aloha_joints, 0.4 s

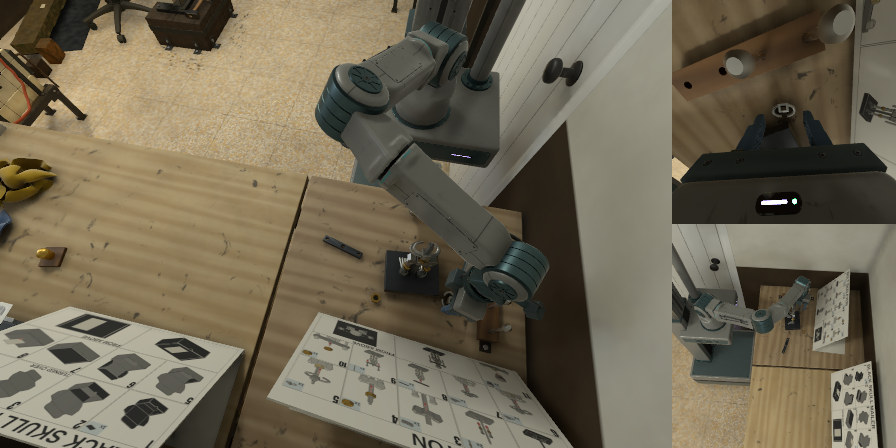R joints 29 68 76 96 109 -80 -14, 578 121 858, -2 -9 -100, 97 -25 0, 54. Torso joints 476. Base. Camera 760 -78 1526, -40 -11 -91, -21 98 -2
[0.512, 1.189, 1.329, 1.683, 1.910, -1.391, -0.243, 0.49, 0.476, 0.000, 0.000, 0.000]

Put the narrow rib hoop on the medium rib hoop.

[0.508, 1.199, 1.317, 1.684, 1.899, -1.377, -0.240, 0.49, 0.476, 0.000, 0.000, 0.000]
